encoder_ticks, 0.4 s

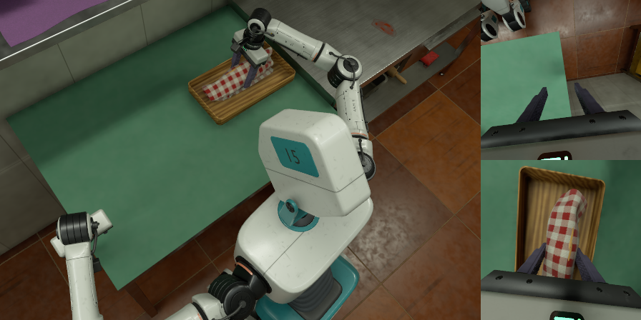R joints 100 48 -89 69 -82 93 -59, 572 -338 43, 8 13 -99, 99 -16 6, 70. L joints 124 77 -96 109 -80 100 -155, 425 388 127, 25 -4 -97, 14 99 0, 70. Torso joints 241. Base. Camera -26 396 1235, 27 -37 -89, -71 -70 7
3184,2596,1038,2834,1116,3109,1373,70,3461,2924,956,3287,1141,3183,286,70,241,0,0,2048

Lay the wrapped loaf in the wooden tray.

3166,2618,1035,2876,1131,3119,1395,68,3461,2925,956,3288,1141,3183,286,70,241,0,0,2048
